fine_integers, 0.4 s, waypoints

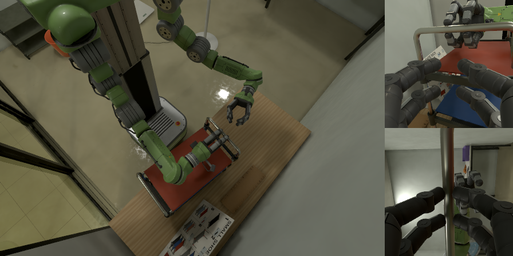R 589 -23 450, 14 99 0, 0 0 -100, 6, tips 18 -11 146, 18 11 146, -18 12 146, -18 -11 146. L 579 90 402, 29 -96 0, -95 -28 -12, 17, tips 19 17 146, 18 -17 147, -18 -17 147, -18 17 147. Base. Camera 670 -336 1303, -21 28 -94, 73 68 3
58939,-2282,44957,-15663,1105,-1086,609,1810,-1077,14600,1842,1132,14599,-1842,1152,14560,-1842,-1067,14569,57877,8999,40232,13748,-11620,15058,1749,1855,1670,14640,1842,-1679,14683,-1842,-1733,14666,-1842,1678,14660,0,0,0

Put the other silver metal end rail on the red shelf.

58886,-2185,43881,-15683,1150,-1136,0,1810,730,13694,1842,-1773,12974,-1842,-1561,13036,-1842,1643,13041,57907,10881,39011,14188,-10635,14224,1769,1854,1757,14633,1842,-1686,14685,-1842,-1728,14670,-1842,1671,14664,-7,22,2
